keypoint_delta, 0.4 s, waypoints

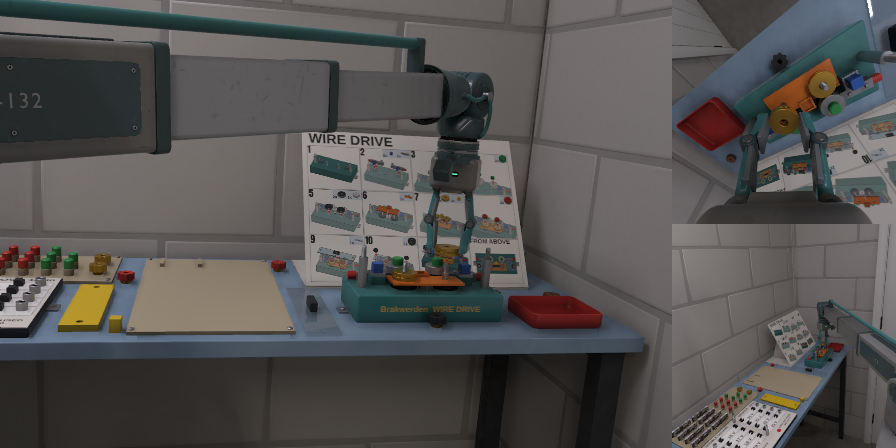R 191 217 1059, -1 100 0, -94 -1 33, 38. Base. Camera 331, 1 19 98, 100 -6 0

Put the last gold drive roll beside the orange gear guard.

R500508500495500502505500498 B499500500
